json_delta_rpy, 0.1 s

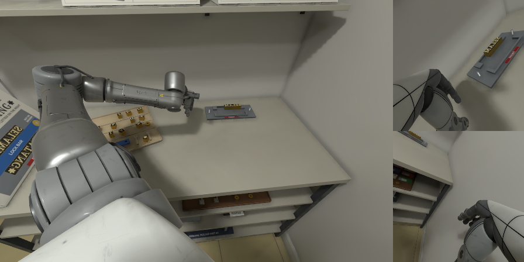R 467 -332 913, 0 0 -100, 91 42 0, 104, tips 9 -10 133, 25 112 135, 6 113 135, -11 113 131. L 515 608 875, 1 1 -100, -83 -56 -2, 18, tips 15 -26 134, 16 -75 135, 7 -47 80, -11 -44 71. Base. Head 50 43. Camera 105 65 1375, 47 56 -68, 77 -64 0

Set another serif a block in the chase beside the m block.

{"right": {"position": {"x": 0.5, "y": -0.2, "z": -0.3}}, "left": {"position": {"x": -15.8, "y": 5.6, "z": -0.2}, "rotation": {"roll": 0.0, "pitch": -0.1, "yaw": -2.0}, "grip": 0.17}}
